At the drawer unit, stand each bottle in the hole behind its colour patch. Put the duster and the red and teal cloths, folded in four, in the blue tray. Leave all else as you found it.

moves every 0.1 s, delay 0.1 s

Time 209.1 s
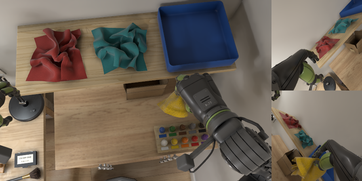C571 R526643299494592539450463578002t508532625i524546624m508553627r490543556l478542551e587666252 L417652291497598520487520403048t515485624i524422625m506422625r491459566l479461560e362655225

R484518492496493496500
R489512494497495497500
R493508496m497482490
R496503497500498500500
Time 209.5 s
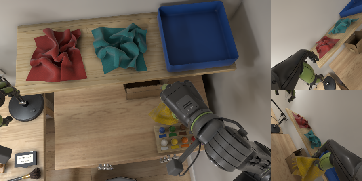C571 R520650296496594534441470575002t508532625i524546624m507553627r490543556l478542551e585668253 L417652291497598520487520403048t515485624i524422625m506422625r491459566l479461560e362655225

R499500498500499500500
hold
hold
hold
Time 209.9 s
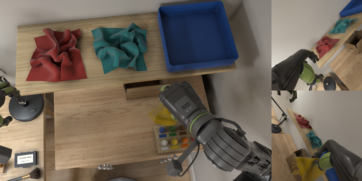C571 R519651296495594534440470574002t508532625i524546624m507553627r490543556l478542551e586669253 L417652291497598520487520403048t515485624i524422625m506422625r491459566l479461560e362655225

hold
hold
hold
R485512496498494498500
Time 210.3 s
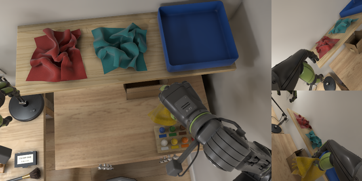C571 R519651296495594534440470574002t508532625i524546624m507553627r490543556l478542551e586669253 L417652291497598520487520403048t515485624i524422625m506422625r491459566l479461560e362655225

R471525494496488496500
R465531493495487496500
R464531493495487496500
R465531493495486496500
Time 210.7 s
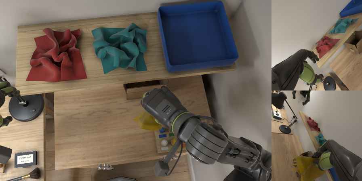C571 R508662294495596528428477565002t509532625i524546624m507553627r490543556l478542551e582672256 L417652291497598520487520403048t515485624i524422625m506422625r491459566l479461560e362655225

R466530493495486496500
R466531492495486496500
R466530493495487496500
R466531494495487496500
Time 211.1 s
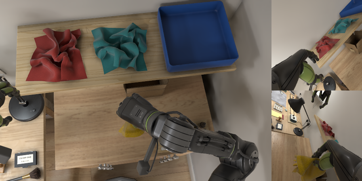C571 R493676291497598519414487550002t509532625i524546624m507552627r490543556l478542551e574678262 L417652291497598520487520403048t515485624i524422625m506422625r491459566l479461560e362655225

R466531495495486496500
R467532496496485497500
R468532498497485499500
R469533499496485499500
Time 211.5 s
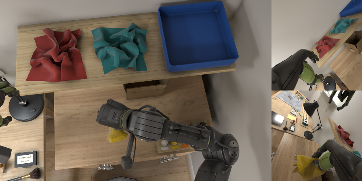C571 R478690289499599512405495531002t510532625i524547624m507552626r490543556l478542551e564685267 L417652291497598520487520403048t515485624i524422625m506422625r491459566l479461560e362655225

R469533500496485499500
R468533500497485499500
R469533500497485499500
R470532500497486499500
